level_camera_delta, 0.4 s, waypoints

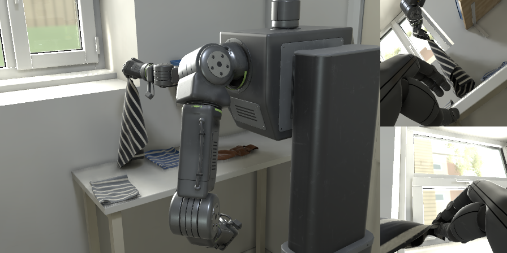R -236 243 1502, -30 37 88, -84 -53 -7, 0, tips 10 36 104, 17 40 105, 1 41 107, -10 38 102, -23 40 92. L -9 603 1168, -38 50 78, 22 87 -44, 26, tips 12 -20 104, 17 -58 105, 3 -58 105, -11 -59 102, -23 -60 92. Base. Camera 1420, -1 29 96, 100 3 0

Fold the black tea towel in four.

R512538477503502492500t506522490i498487494m502491495r500500500l500501500 L500500500500500500501t500500500i500500500m500500500r500500500l500501500 B500500500
